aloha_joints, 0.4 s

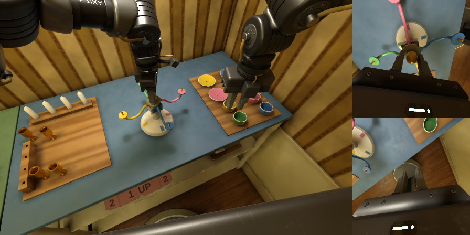R joints 129 35 -118 132 -66 20 12, 410 -235 1011, 0 0 -100, -14 -99 0, 22. L joints 111 -6 -122 77 -60 28 -105, 562 7 934, 0 0 -100, -99 15 0, 34. Torso joints 691. Base. Camera 123 -12 1378, 59 -9 -80, -16 -99 0
[1.942, -0.099, -2.132, 1.347, -1.056, 0.488, -1.826, 0.31, 2.246, 0.606, -2.059, 2.300, -1.150, 0.354, 0.206, 0.20, 0.691, 0.000, 0.000, 0.000]

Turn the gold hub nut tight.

[1.862, -0.069, -1.976, 1.299, -1.232, 0.392, -1.072, 0.31, 2.245, 0.606, -2.059, 2.300, -1.150, 0.354, 0.205, 0.20, 0.691, 0.000, 0.000, 0.000]
